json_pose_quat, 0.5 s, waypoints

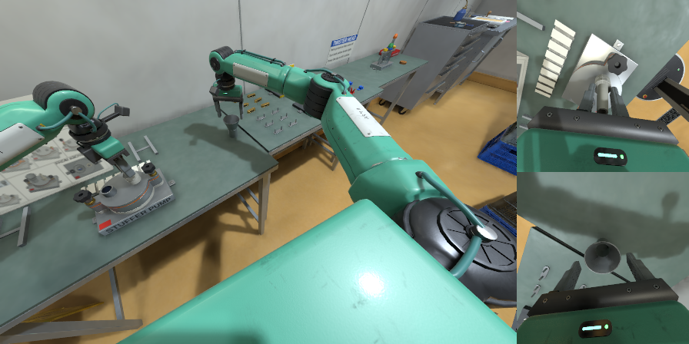R 771 -249 110, 0 0 -100, 59 80 0, 88. L 601 150 138, 0 0 -100, -87 -49 0, 29. Base. Camera 124 -37 527, 56 -31 -77, -48 -88 0
{"right": {"position": [0.771, -0.249, 0.110], "rotation": [0.001, -0.313, -0.950, 0.001], "gripper": 0.088}, "left": {"position": [0.601, 0.150, 0.138], "rotation": [0.000, 0.864, -0.504, -0.001], "gripper": 0.029}, "base": [0.000, 0.000, 0.000]}

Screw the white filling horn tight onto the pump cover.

{"right": {"position": [0.771, -0.249, 0.111]}, "left": {"position": [0.601, 0.150, 0.139], "rotation": [0.001, 0.999, 0.042, -0.002]}}
